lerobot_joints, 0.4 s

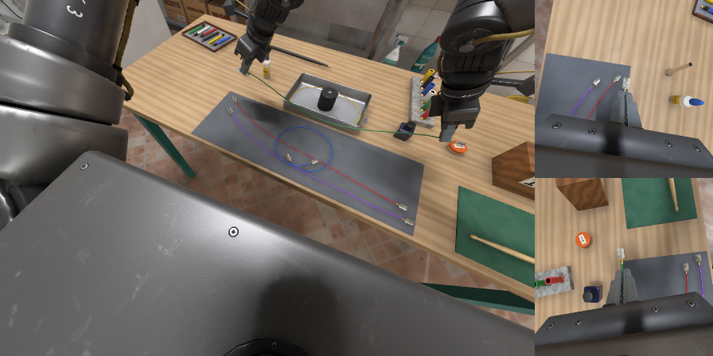R joints 127 5 -143 94 -71 28 70, 557 -279 133, 0 -48 -88, -100 0 0, 2. L joints 123 8 -144 83 -72 23 51, 612 311 133, 8 46 -88, 98 -18 0, 1. Torso joints 615. Base. Camera 109 24 487, 42 17 -89, 38 -92 0
{"right_j1.pos": 126.8, "right_j2.pos": 5.0, "right_j3.pos": -143.2, "right_j4.pos": 93.6, "right_j5.pos": -71.4, "right_j6.pos": 27.9, "right_j7.pos": 69.7, "right_grip.pos": 2, "left_j1.pos": 123.4, "left_j2.pos": 7.6, "left_j3.pos": -144.3, "left_j4.pos": 83.3, "left_j5.pos": -71.5, "left_j6.pos": 22.9, "left_j7.pos": 50.7, "left_grip.pos": 1, "t1.pos": 614.7, "forward.pos": 0.0, "left.pos": 0.0, "turn_left.pos": 0.0}

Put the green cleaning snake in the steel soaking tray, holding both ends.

{"right_j1.pos": 128.9, "right_j2.pos": 7.2, "right_j3.pos": -139.9, "right_j4.pos": 98.2, "right_j5.pos": -68.9, "right_j6.pos": 18.3, "right_j7.pos": 53.6, "right_grip.pos": 0, "left_j1.pos": 124.7, "left_j2.pos": 14.4, "left_j3.pos": -137.9, "left_j4.pos": 88.5, "left_j5.pos": -70.0, "left_j6.pos": 11.6, "left_j7.pos": 31.6, "left_grip.pos": 0, "t1.pos": 614.9, "forward.pos": 0.0, "left.pos": 0.0, "turn_left.pos": 0.0}
